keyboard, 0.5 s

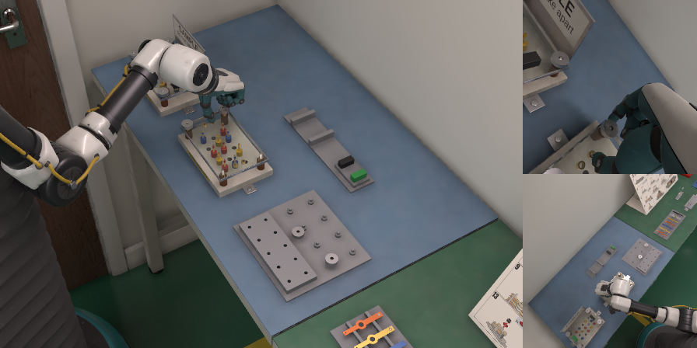R -97 1082 1175, 0 100 0, 56 0 83, 24, tips 15 23 124, 14 81 126, 6 44 74, -10 40 66, -21 39 60. Base. Camera 1145, 0 74 68, 100 1 0

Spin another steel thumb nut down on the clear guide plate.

> d4 f1 s10 x16 index 1 -10 -2
